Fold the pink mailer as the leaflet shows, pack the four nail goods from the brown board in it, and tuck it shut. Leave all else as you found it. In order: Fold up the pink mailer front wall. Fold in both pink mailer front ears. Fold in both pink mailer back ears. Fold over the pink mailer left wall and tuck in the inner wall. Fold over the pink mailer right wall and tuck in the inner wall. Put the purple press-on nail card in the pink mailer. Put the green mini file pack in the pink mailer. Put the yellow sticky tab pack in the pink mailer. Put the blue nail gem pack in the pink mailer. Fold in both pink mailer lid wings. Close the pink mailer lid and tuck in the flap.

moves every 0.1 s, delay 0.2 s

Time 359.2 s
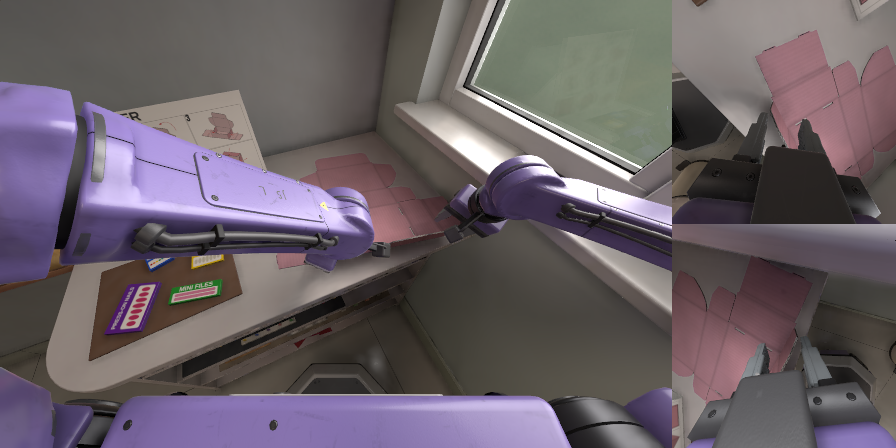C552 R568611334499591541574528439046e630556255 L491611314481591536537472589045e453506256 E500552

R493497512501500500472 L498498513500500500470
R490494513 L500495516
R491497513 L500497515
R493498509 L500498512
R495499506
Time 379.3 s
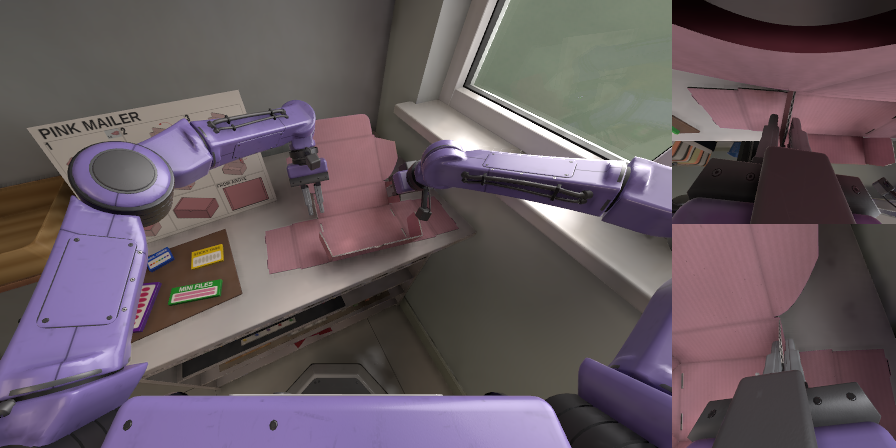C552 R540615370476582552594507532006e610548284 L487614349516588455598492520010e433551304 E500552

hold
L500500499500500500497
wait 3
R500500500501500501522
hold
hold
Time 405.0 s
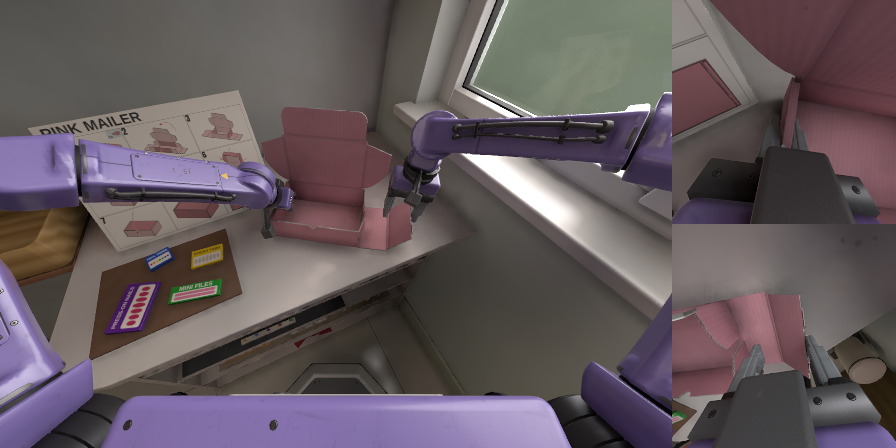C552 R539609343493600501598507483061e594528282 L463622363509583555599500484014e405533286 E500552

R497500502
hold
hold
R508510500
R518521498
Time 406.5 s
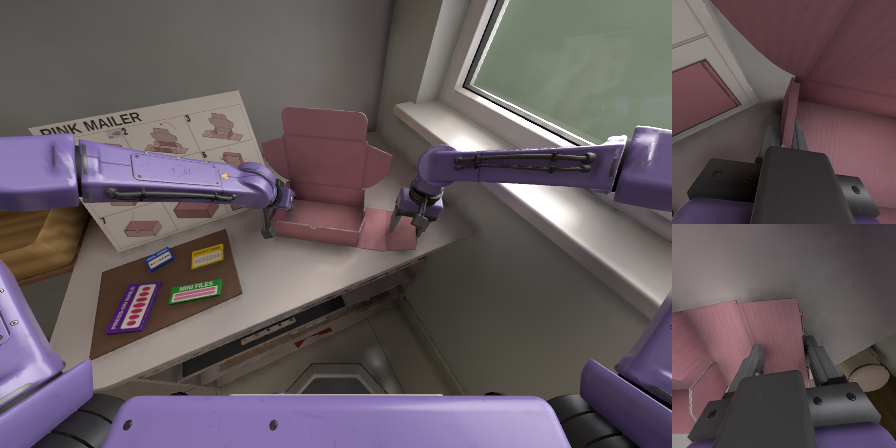C552 R546624342492600501598508483060e599534284 L463622363509583554599500483014e405533286 E500552

R467444507e478481497
R458445509e470482501
R450451510500500499500e462483507
R446459511499500497500e452486511
R447472511498500487500e433489516
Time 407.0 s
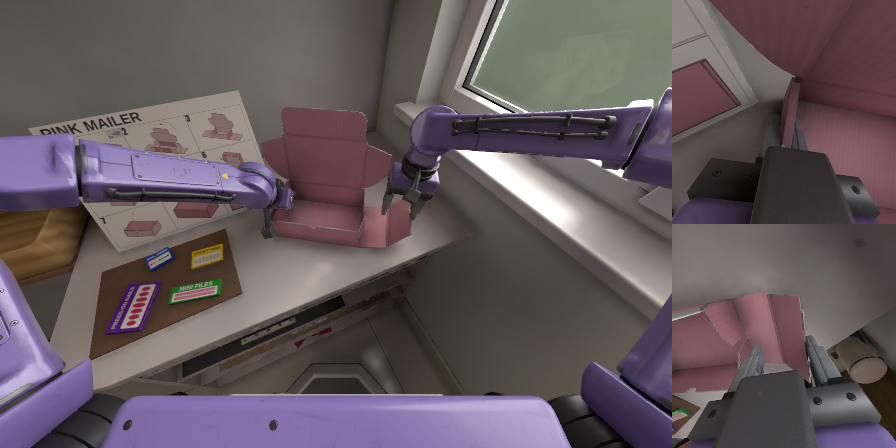C552 R537606344492600501598508483061e593527282 L463622363509583554599501484014e405533286 E500552

R452484510496500478500
R463493507496499478500
R476498505498499484500
R492500502500500496500
R508502500502500507500
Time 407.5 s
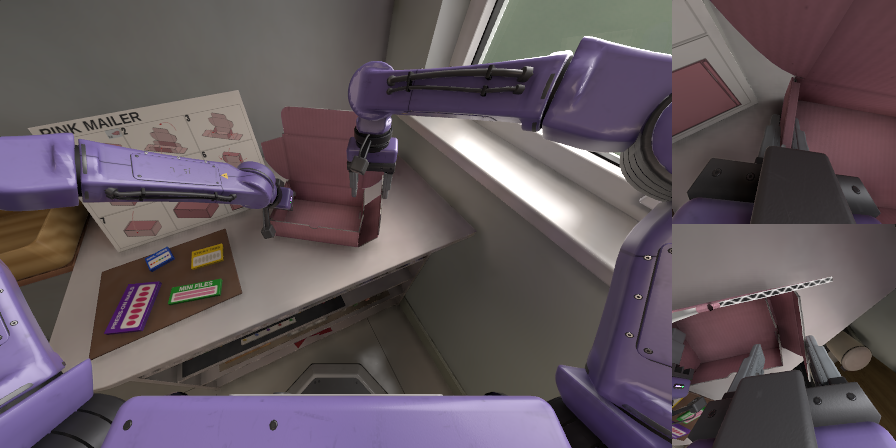C552 R518594347510599498598489483061e567523288 L463622363509583554599500484014e405533286 E500552

R531507497503500517500
R551513493504500523500e589504480
R571515489503500522500e602512471
R581516488503500518469e597520465 L500510501
R578516500504500510500e573523470
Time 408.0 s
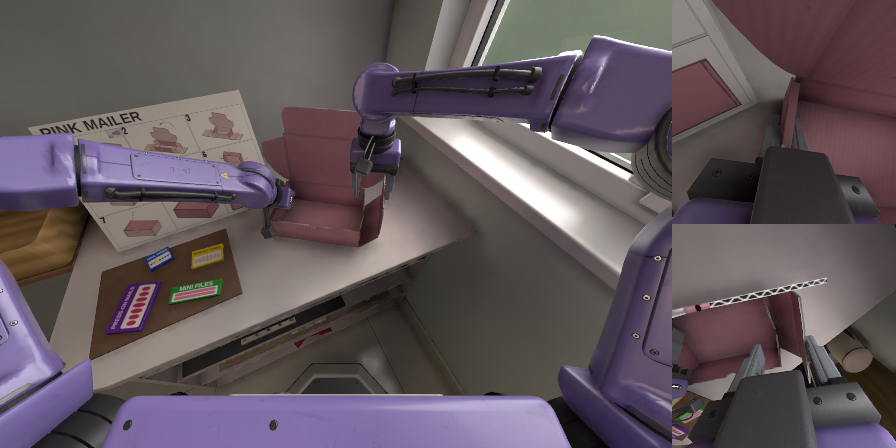C552 R523595346503600500599497483060e576522285 L464622363509583554599500483014e405533286 E500552

R569520512506500503464e549522480
R552524516506501499500e532519488
R536528512506501499500
R520532506506501501500
R508534503505501503500
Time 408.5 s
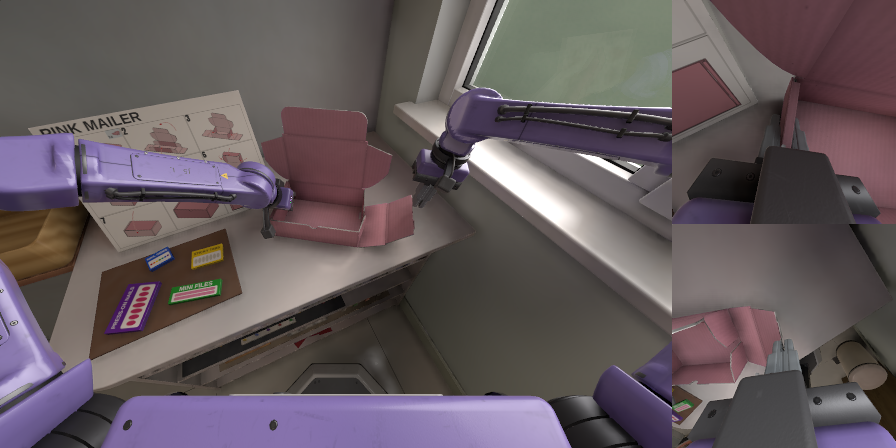C552 R551602347487599507598514484003e604530275 L463622363509583554599500483014e405533286 E500552

R502527503
hold
hold
R499502501
hold
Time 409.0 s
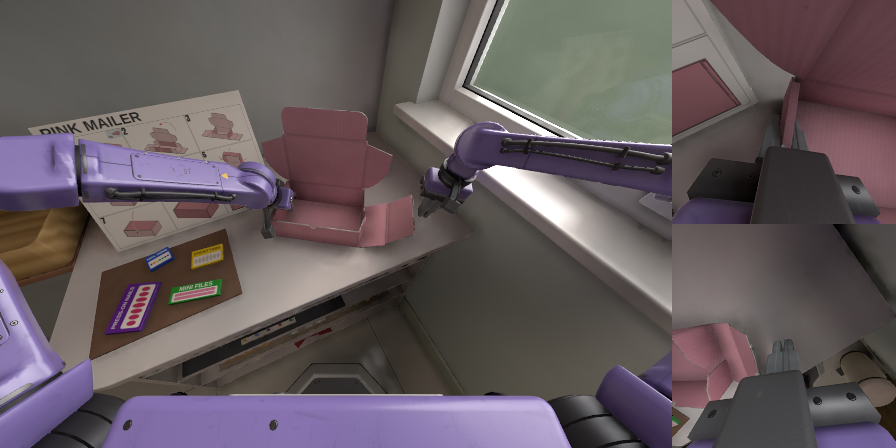C552 R557613348485598513597517483003e610535275 L463622363509584554599500483014e405533286 E500552

hold
R489503503503500506500
R478503505506501511500
R469498506510502516500
R466490508513503518500e515512491
R465482508515504516500e512506489
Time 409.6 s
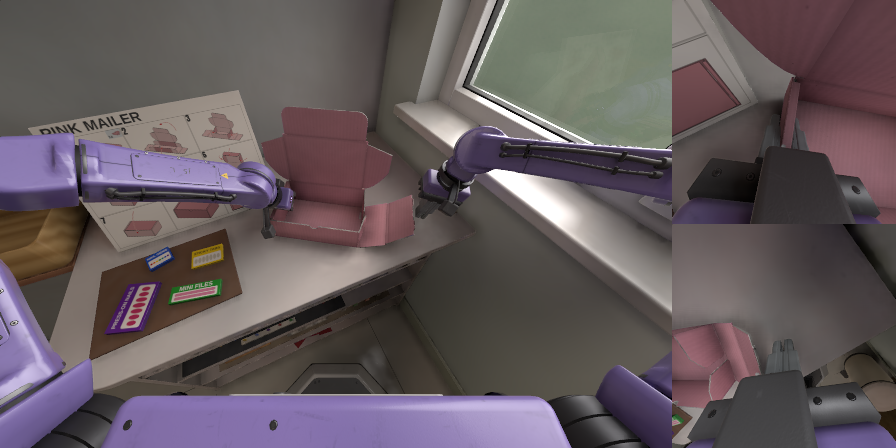C552 R554614348481597516596522483003e611536274 L463622363509584554599500483014e405533286 E500552

R466477508517506512500e504496490
R467476508518507506500e493483492
R468477507518508501513e482472493
R469480506517508499500
R470485506517508498525
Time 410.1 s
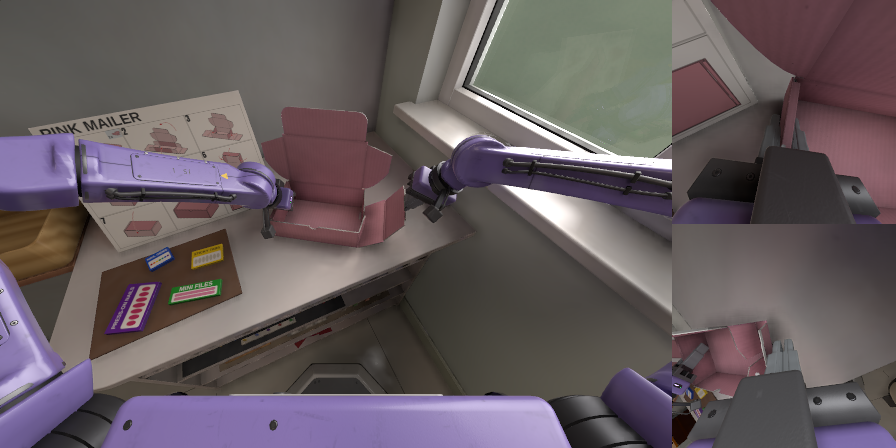C552 R541607351465587536589542484003e613537271 L463622363509584554599500483014e405533286 E500552

R469491507516507498500
R468498507515506498521
R467506507510504498500
R467514506
R470517506501501498500
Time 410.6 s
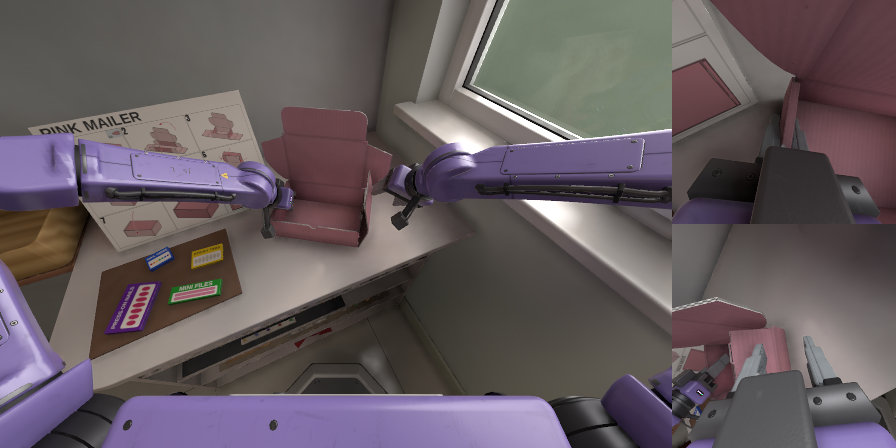C552 R529601353472576559589544485060e599522270 L463622363509584554599500483014e405533286 E500552

R475517505500500497500e473500520
R483512504499500497500
hold
R495504502499500499497
hold
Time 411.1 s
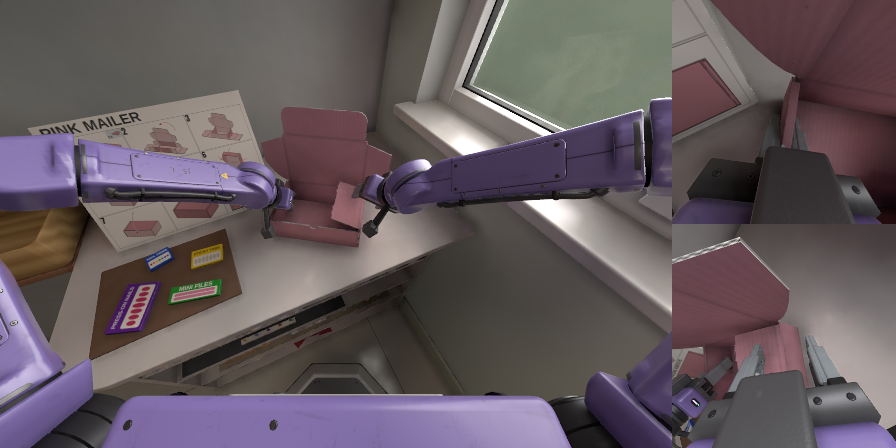C552 R519606355476574563590541485060e584518276 L463622363509584554599500484014e404533286 E500552

hold
hold
hold
hold
R493504503499499495500
R487507504498499489500
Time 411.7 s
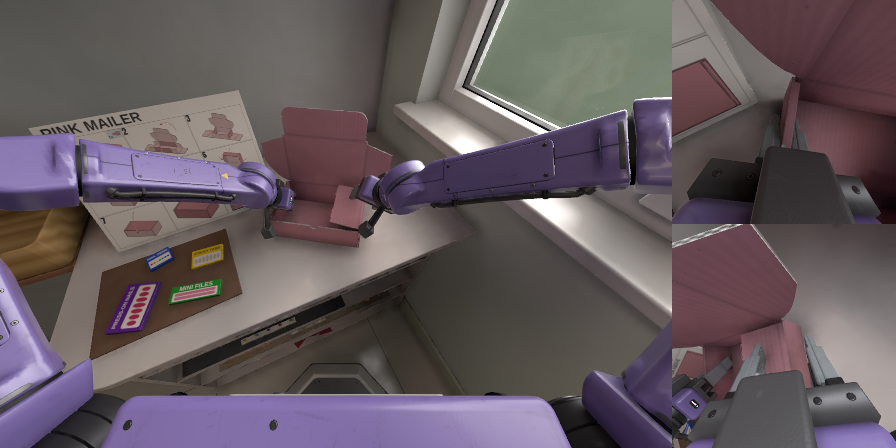C552 R518607355477575562590541484057e583518277 L463622363509584554599500483014e405533286 E500552

R484514505496499482500
R486520504495500477494
R493526503495500473500
R498528501495500472492e452509516
R505525500495500472500
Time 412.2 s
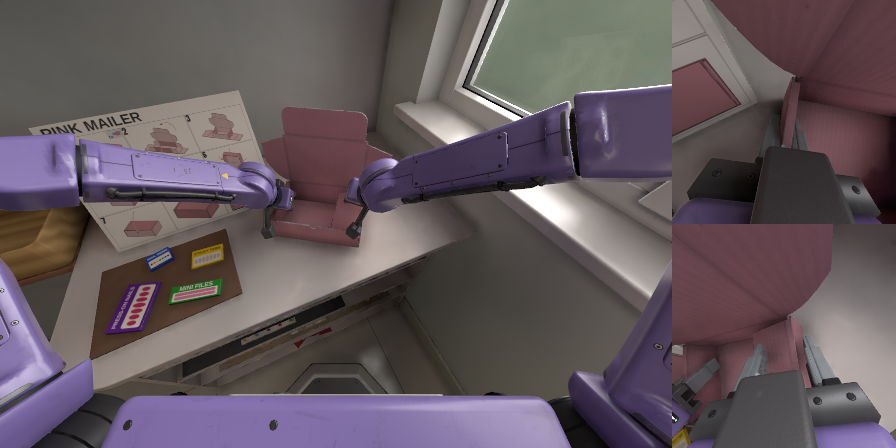C552 R514611356491580560596523484051e573517280 L463622363509584554599500484014e405533286 E500552

R510522499494500473496
R512515499495500478500
R510510500496500484488
R508505500498500490500
R507504500498500492490
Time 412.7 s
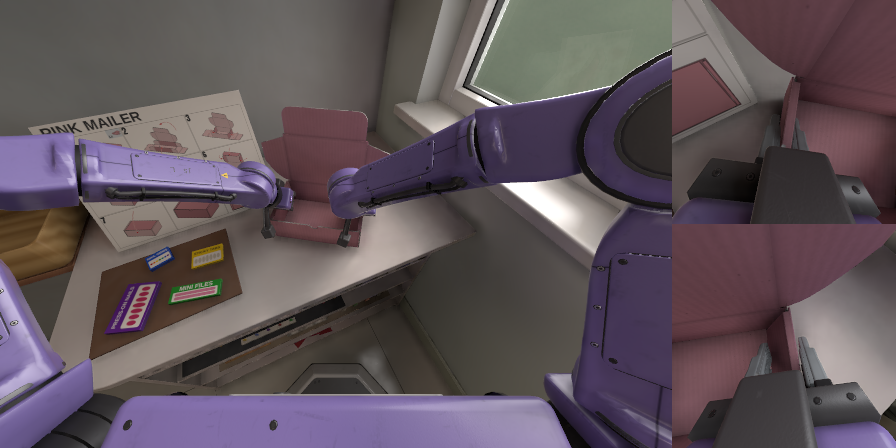C552 R516618355519581555598488484035e556520285 L463622363509584554599500483014e405533286 E500552

R506504501498501493490
R505504501498501494490
R504504501499501499490
R504505501500501504490e509500501
R504505501500501508490
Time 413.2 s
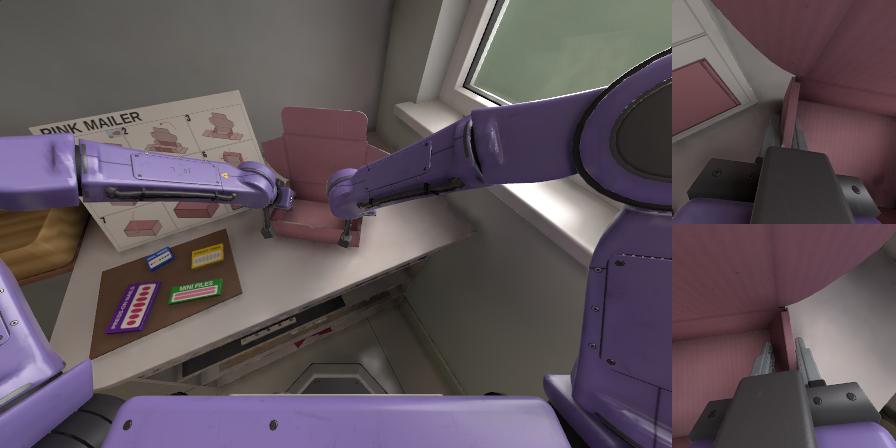C552 R516618355519581555598488484031e555520284 L463622363509584554599500483014e405533286 E500552

R503505501500501509490
R502505501500501507490
R501505501500500504491
R501505501499500501492
R500505501499500500493
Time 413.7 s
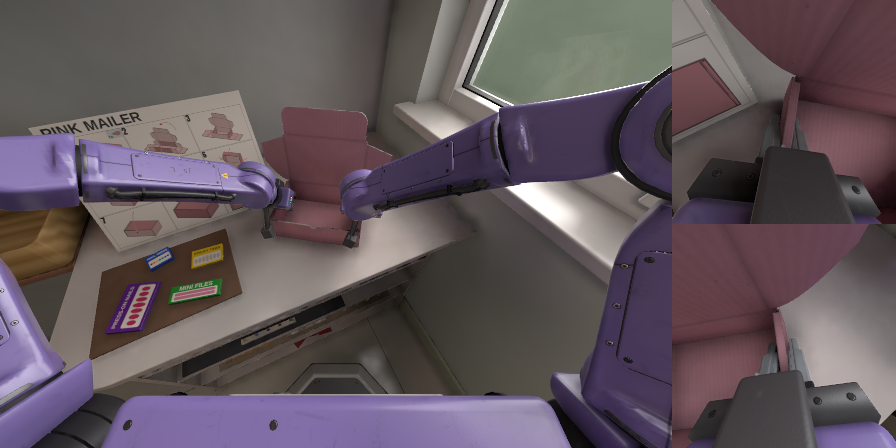C552 R517618355509582557599500484014e561519284 L463622363509584554599500483014e405533286 E500552

R500505501499500500494
R500505502499500500494
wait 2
R500512502499500500507
R500518502
R500523502
R500526502499500500507
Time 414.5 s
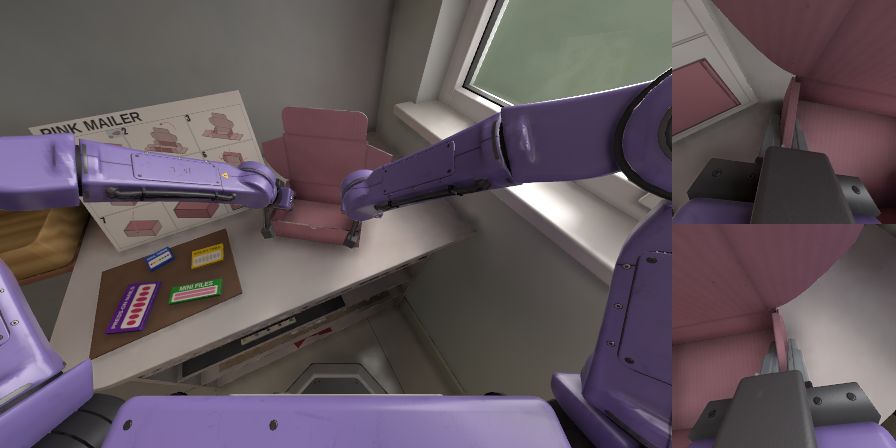C552 R518618355510582557599500484013e561519284 L463622363509584554599500483014e405533286 E500552

R500528502
R500524503499500500507e495509510
R500521503
hold
hold
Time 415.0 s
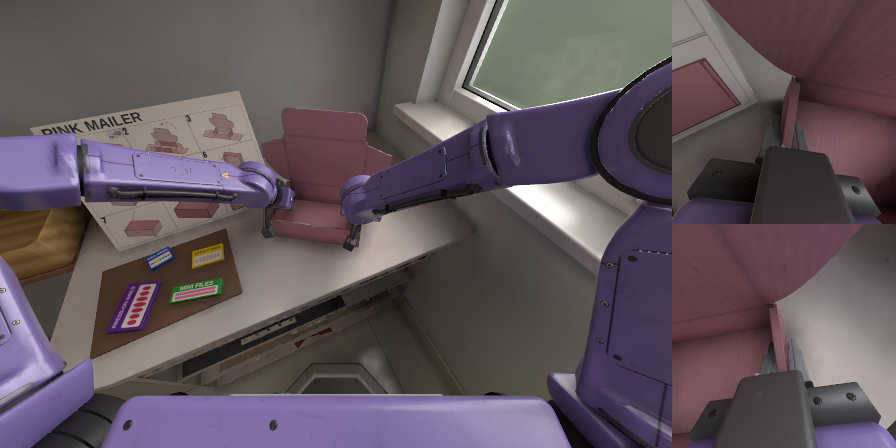C552 R518621355510582556599500483014e559520286 L463622364509584554599500483014e405534287 E500552

hold
R501512504502500500490 L500508504503500499490
R501508504502500500512 L501506505503500499512
R501504504 L501503506
R500498503501500500500 L501498505503500500500
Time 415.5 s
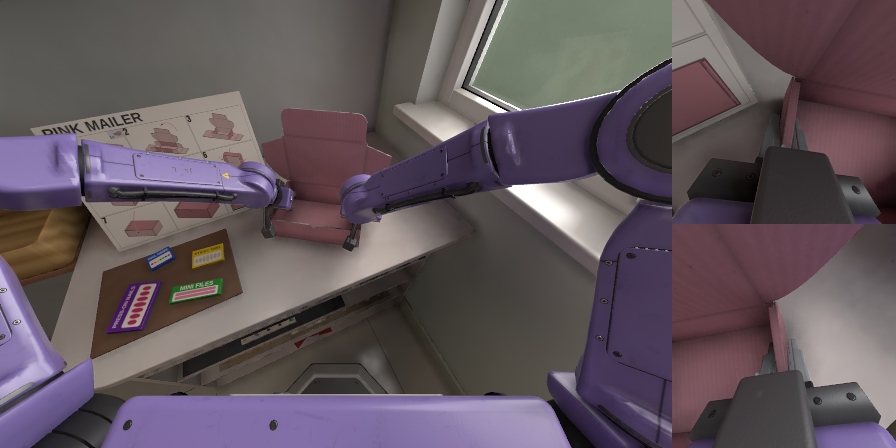C552 R517622355509583555599500483014e560521287 L463622364509584554599500483014e405534287 E500552

R500482499497500500500 L500485503500499501500
R499464493490500501500e528493491 L499470499495499501500
R501451484481500503500e542496492 L498460490488499502500
R506448473474500505504e548501494 L497457481481500503503
R522457469472500505500e553505492 L491461477476501504500
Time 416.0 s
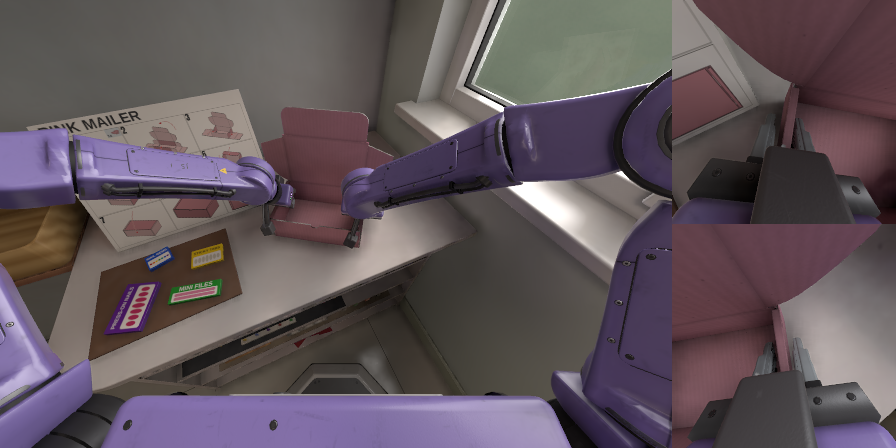C552 R518616353509586550599499483026e568519282 L464617363508585552599501484026e405531282 E500552

R538468470474499505500e556507488 L484466478472501504500
R553476472477499505500e557509484 L474469480471501504500
R557481474479500504500e553510481 L469471482472501504500
R544487480485500503500 L474479487480501503500
R525493488
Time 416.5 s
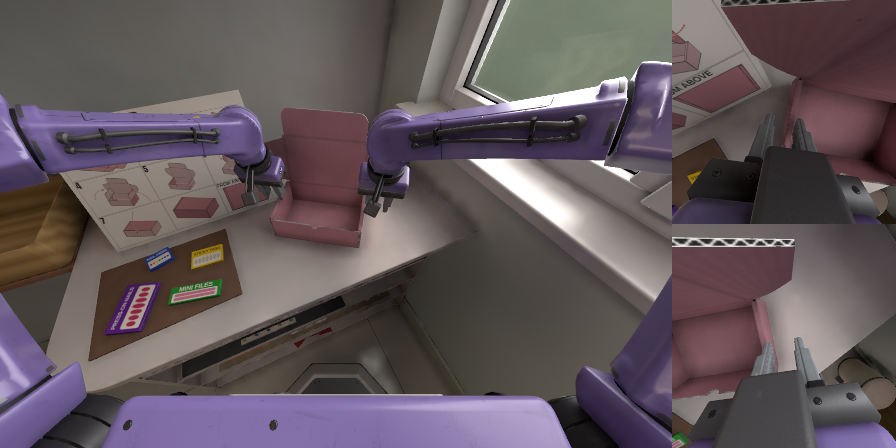C552 R527602343504598521599500484030e585521279 L459604356503597526599501484029e404529280 E500552

hold
hold
hold
hold
hold
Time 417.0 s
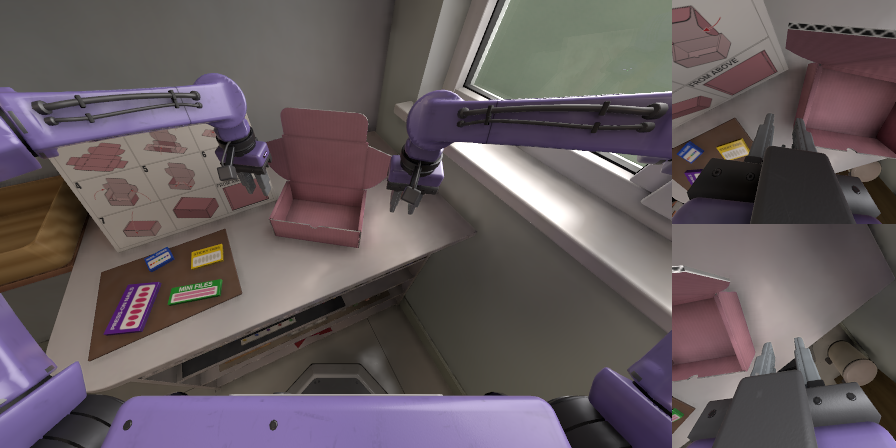C552 R538598338501600509599500484030e594523276 L452598353501600509599500483029e404529281 E500552

hold
R501501499 L499500499
L499500498
hold
hold
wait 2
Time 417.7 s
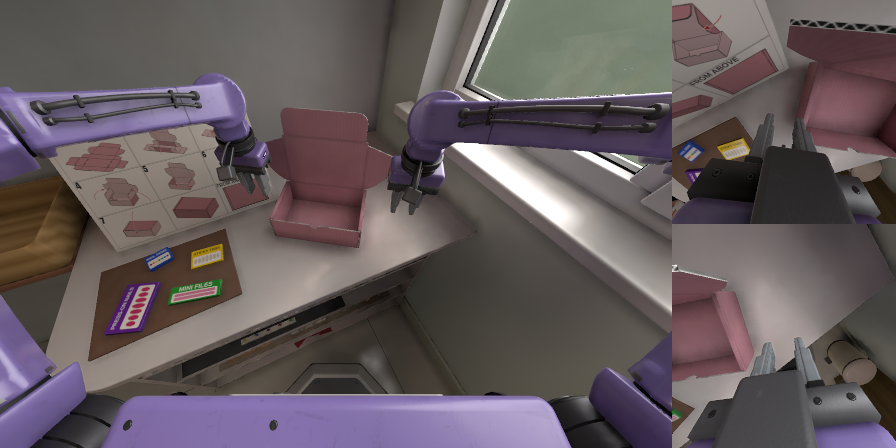C552 R538598338501600509599500484030e594523275 L452598353501600509599500483029e403529280 E500552

L483504483499498500500
L466509465498495500509e466503471
L452513450498493500500e452508458
L447514444497493500511e448515451
L446515442497493500500e448522447
L447515442497493500508e444541446
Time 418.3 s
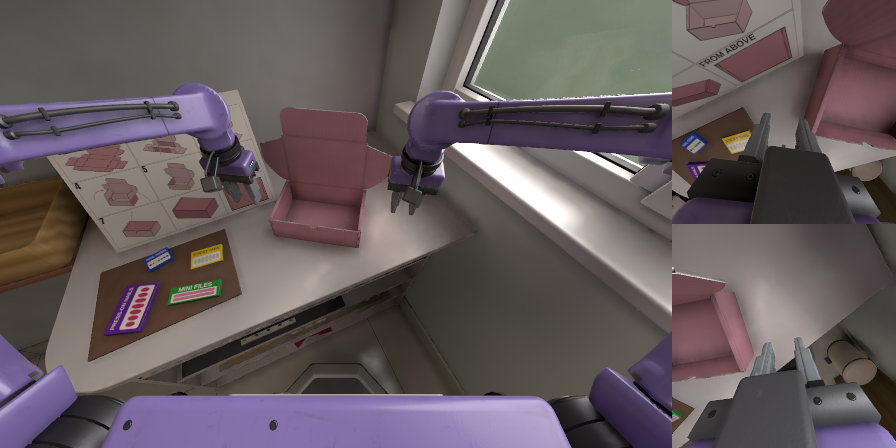C552 R538599338501600508599500484030e594523275 L444600345501600508599500487038e395530273 E500552

R501500500 L448515441497493500500e441567446
L448515441496494500507e444595448
L448516442497494500500e456617450
L447516443497494501508e474622450
L446516444497493501500e492609446
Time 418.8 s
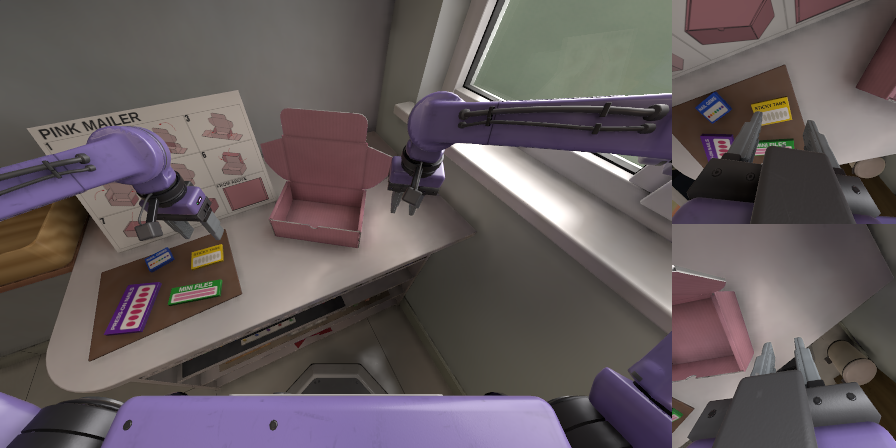C552 R538599338501600508599500484030e594523276 L421606320501600504600499497060e369558248 E500552

L444516443497492502515e505584439
L442515442497491502500e512556429
L444514444497492502500e516532427
L458510457497494502500e514513446
Le508502467
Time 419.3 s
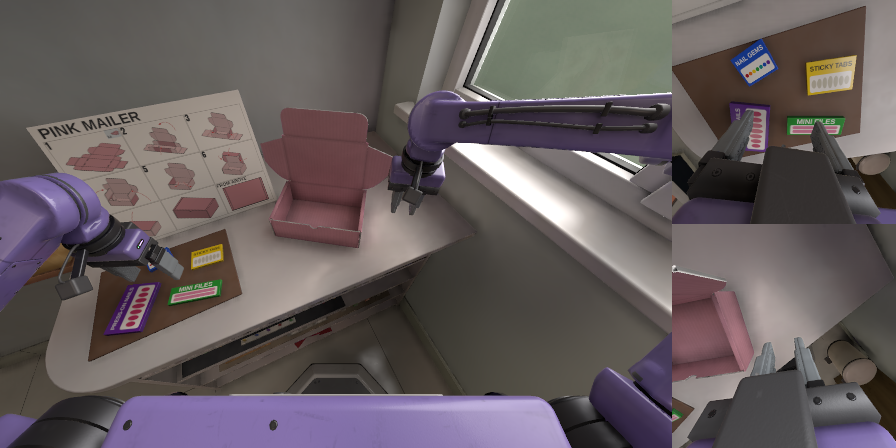C552 R538599338501600508599500484030e594523275 L403612300502600502600498505083e368590230 E500552

L489502489
hold
hold
hold
hold
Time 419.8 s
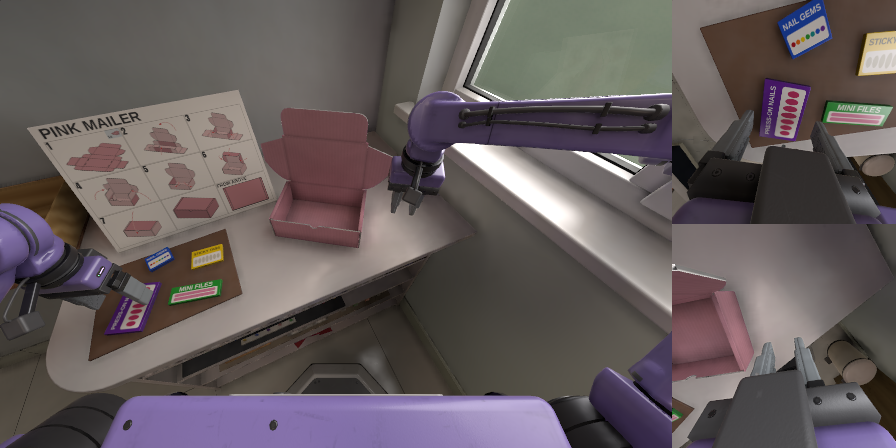C552 R538599338501600508599500484030e594523275 L392614289500600500599500510083e371593215 E500552

hold
R500500500 L500512500
L500523500e505510492
L500528499e506510490
L500526500e505506490
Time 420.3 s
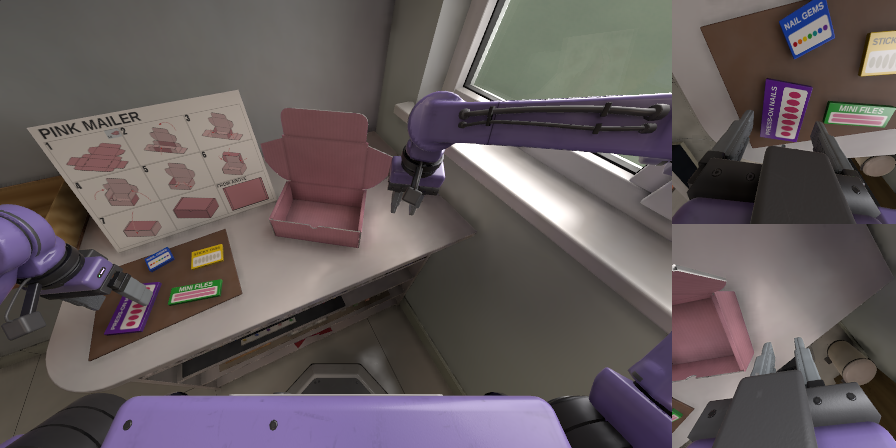C552 R538599338501600509599500484030e594523275 L392616289500600499599500510083e371593215 E500552

L500517500e503503493
L500509500
hold
L500501500501500501497
hold
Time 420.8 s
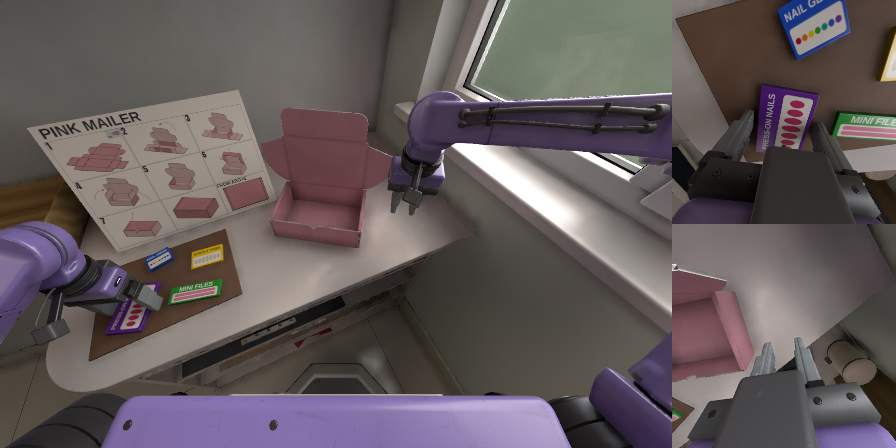C552 R538599338501600509599500484030e594523275 L392624289500600499599500510083e373596212 E500552

L500500500500500500497
L500500500500500500500
L500500500500500500497
hold
L500500500500500500497
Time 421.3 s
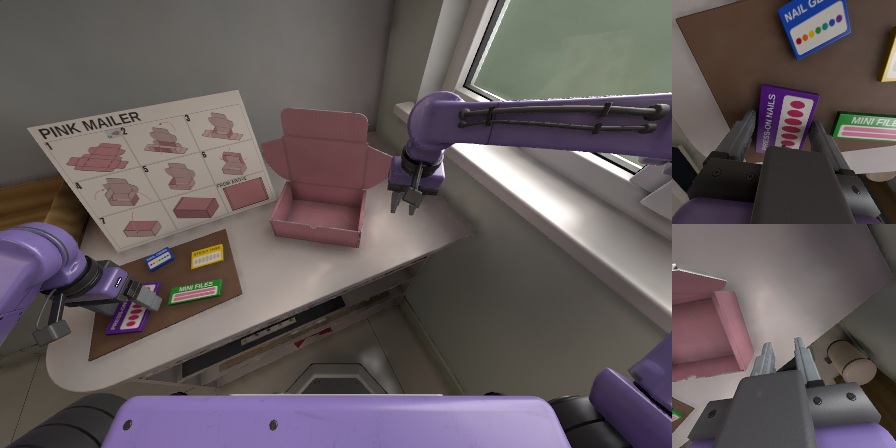C552 R538599338501600509599500484030e594523275 L392624289500600500599500510075e373596212 E500552

hold
L500500500500500500497
hold
L500500500500500500497
hold
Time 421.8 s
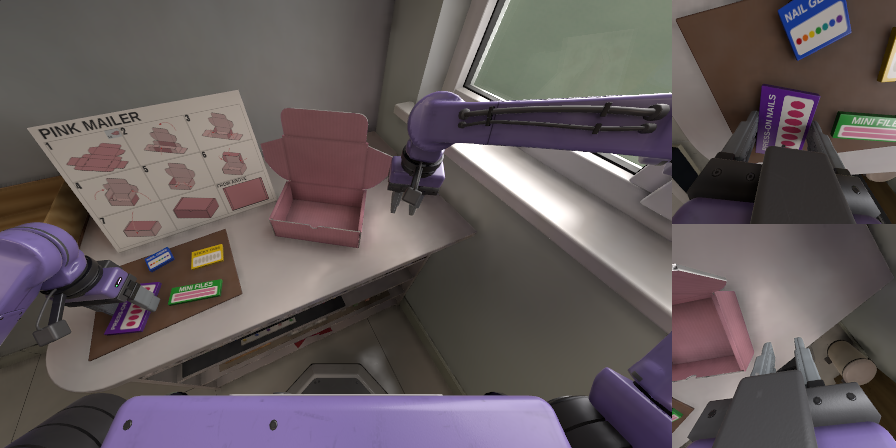C552 R538599338501600509599500484030e594523275 L392624289500600500599500510068e373596212 E500552

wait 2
L507479507500501500500
L516460517500503500500
L531456534500505500500
L545466548500507500500
L554477558500508500500
L558483562500509500500
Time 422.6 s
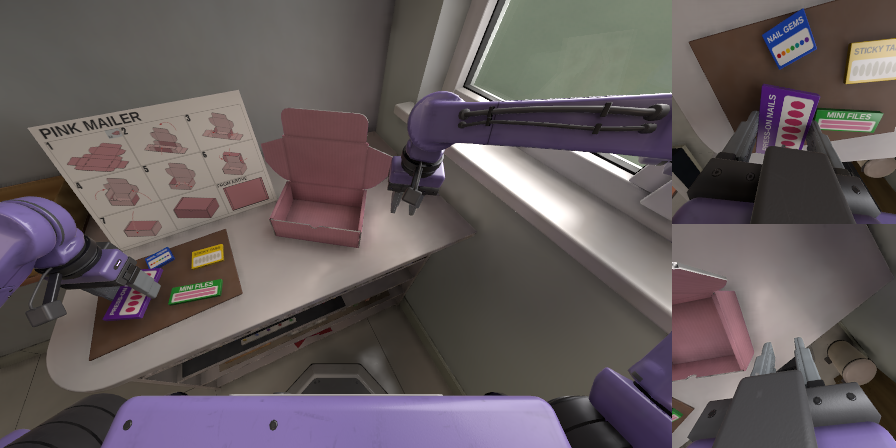C552 R538599338501600509599500484030e594523276 L397614296499600500600501507067e369588220 E500552

L559485564500509500500
L560485564501509499500
L560485565501509499500
L560485565502509499500
L561486563501509499500e545465571
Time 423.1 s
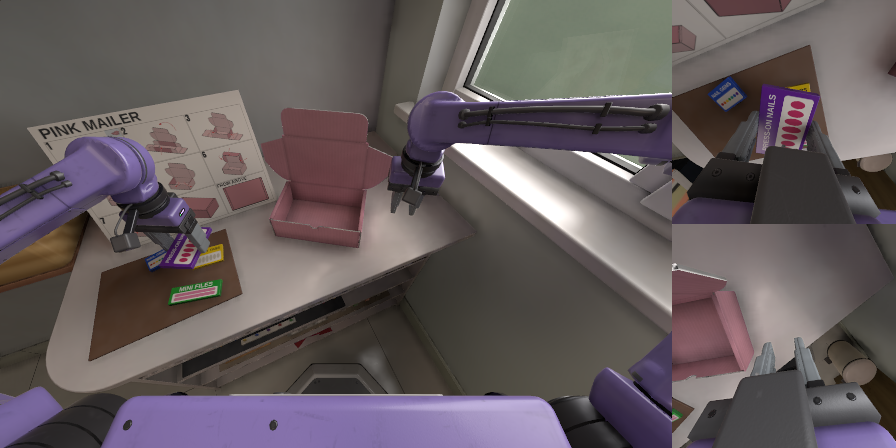C552 R538599338502600509599500484030e594523275 L422606322499600499600501494067e370562258 E500552

L564487560502508499500e550473566
L571490548501507499500e553480560
L578494535e555483552
L584497522e558485546
L587499515e560487540
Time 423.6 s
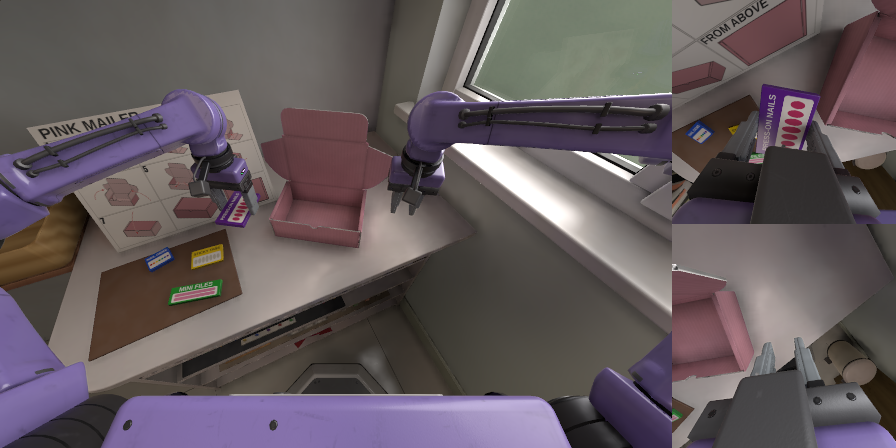C552 R538599338502600509599500484030e594523275 L448602343500600498599500484067e390551284 E500552

L588499511e564489536
L588501510e567493532
L587503509e571497528
L583509509e570503523
L564530507e553514519
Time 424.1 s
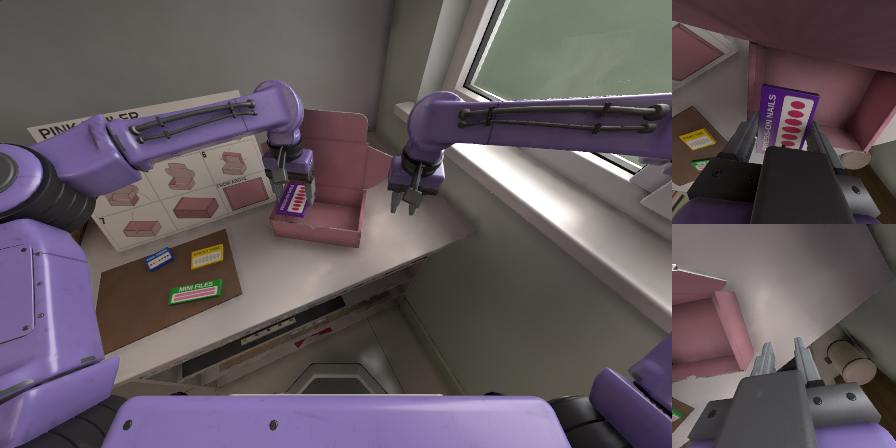C552 R538599338502600509599500484030e594523275 L482601349499600499599500483067e415546299 E500552

L540553504e532525516
L518564503e513530513
L506561502501500500510e503529509
L501543501
L500524500501500500500
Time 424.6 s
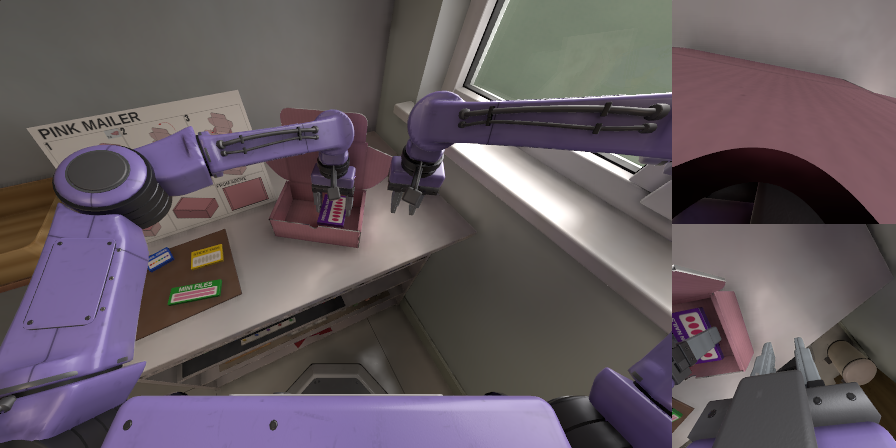C552 R538599338501600509599500484030e594523275 L498616350500600499599500483067e429552304 E500552

hold
hold
hold
hold
hold
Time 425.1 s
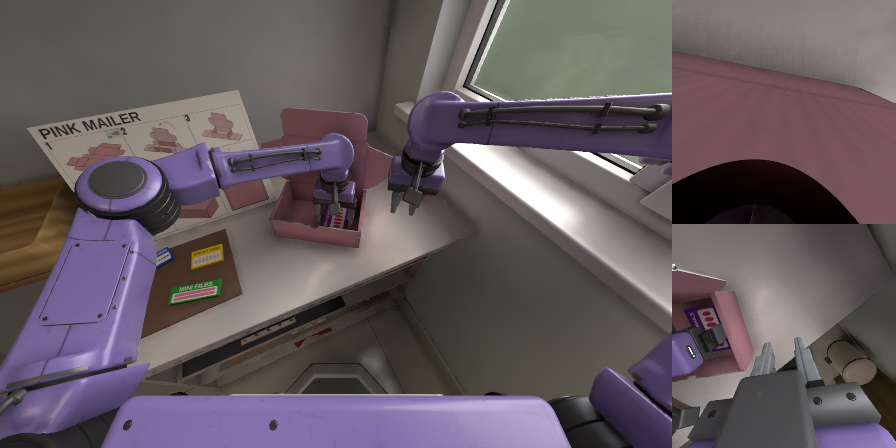C552 R538599338501600509599500484030e594523275 L499625351500600500599500483077e429557306 E500552

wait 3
L499499500
hold
hold
L500473500
L498448500e499476493
L489431502501503500500e492470489
L476434503500506500500e484474488
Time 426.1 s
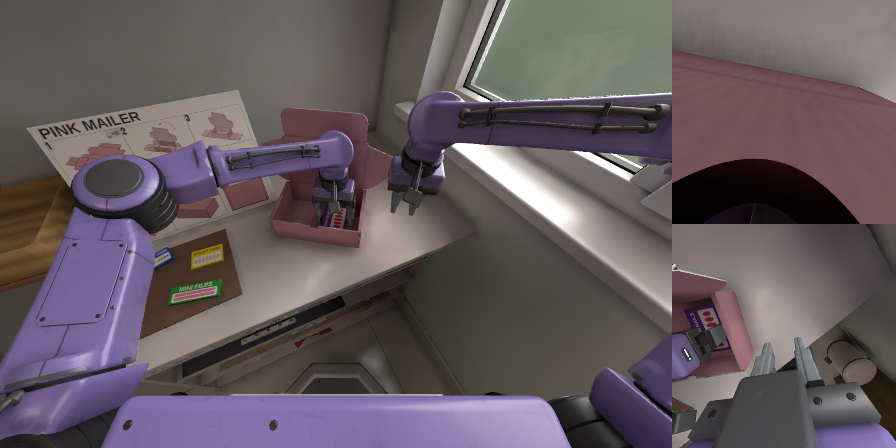C552 R538599338501600508599500484030e594523275 L498619351500600500599500483077e429554305 E500552

L455454508500510500500e468486488
L436475511500514500500e454498487
L423492514500517500500e446508486
L417500513500519500500e444515484
L416503508500520500500e444517480
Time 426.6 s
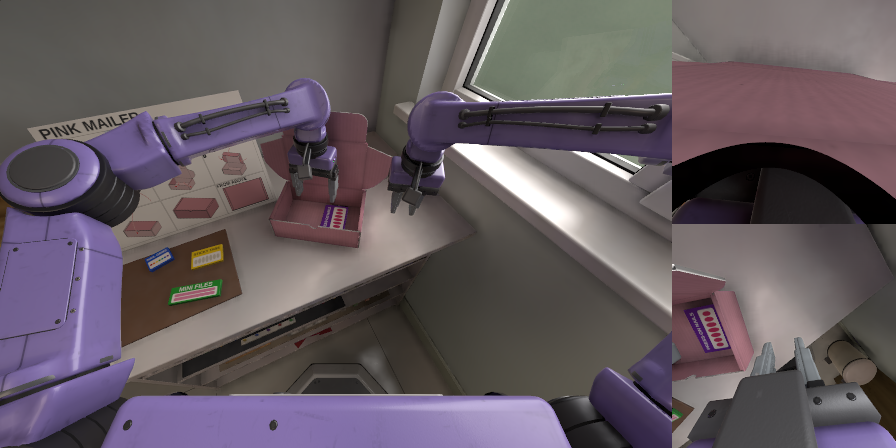C552 R538599338501600509599500484030e594523275 L481601354500600501595500470077e416549300 E500552

L418505499500522500500e444518475
L427508478500525500500e441518467
L438511456500528501497e439518458
L449513439500529501500e440519450
L457514429500529500497e444521444
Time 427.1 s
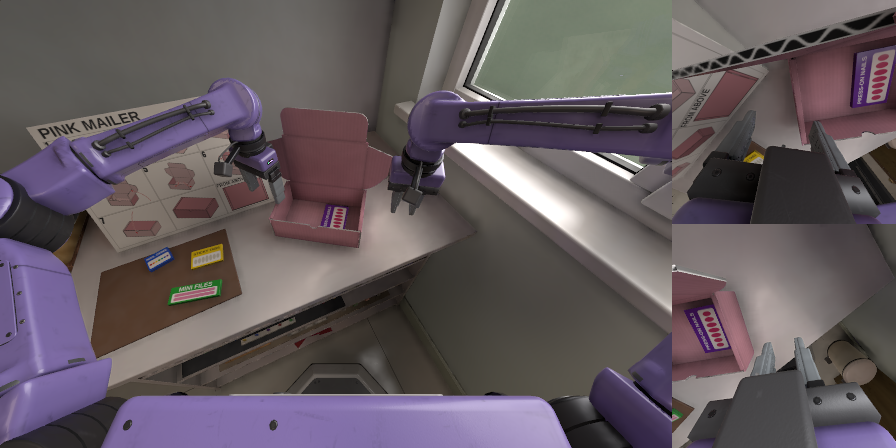C552 R538599338501600508599500484030e594523275 L453603352501600501584500445077e398554292 E500552

L461515425500529500500e449524439
L462516423499530500497
L463516423499530500500
L463516422499530500497
L463515423499529500500
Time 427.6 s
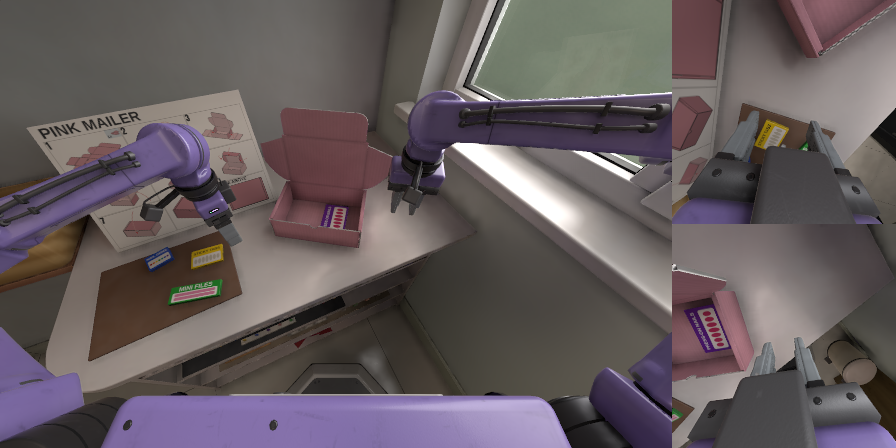C552 R538598338501600508599500484030e594523275 L436608325501600502556501417069e376563270 E500552

L465515426499528500497
L475511446499521500500
L487507468499512501497
L496503487499505501500
L500502496499502501497
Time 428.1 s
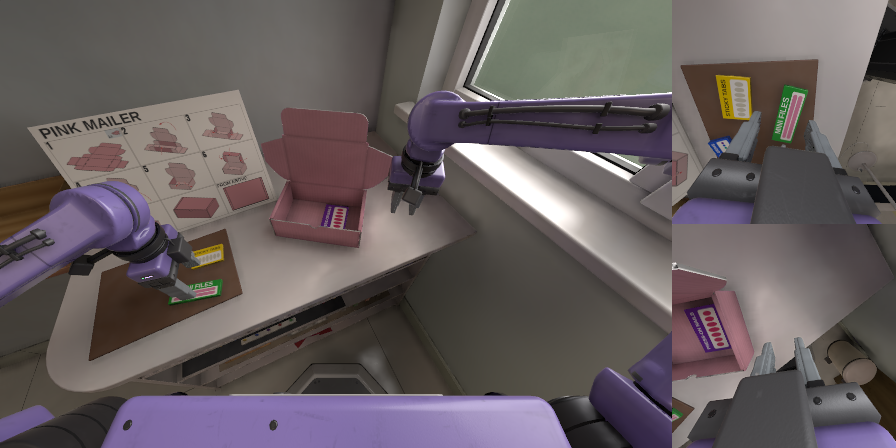C552 R538598338501600509599500484030e595523276 L422614298502600502522501402060e366575236 E500552

L500501499
hold
hold
L500511501
L500522502500501499500
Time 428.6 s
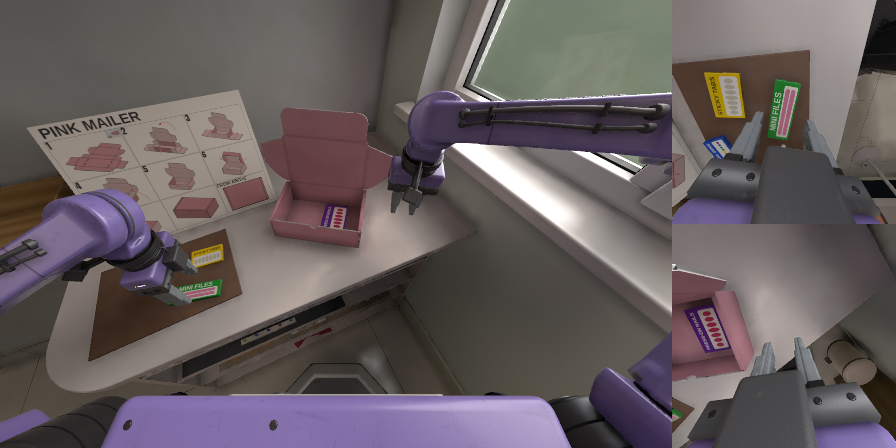C552 R538598338501600509599500484030e594523276 L422614297501600501520501402057e366576235 E500552

L500528501500501499497
L500526500
L500518500
hold
hold
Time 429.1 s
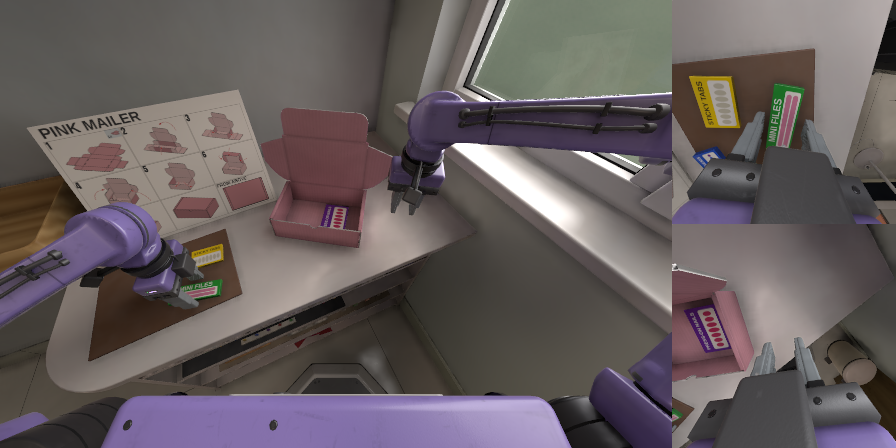C552 R538598338501600509599500484030e594523275 L422622297502600500519500402054e366577234 E500552

L500501500500500500497
hold
L500500500500500500497
hold
L500499500500500500497
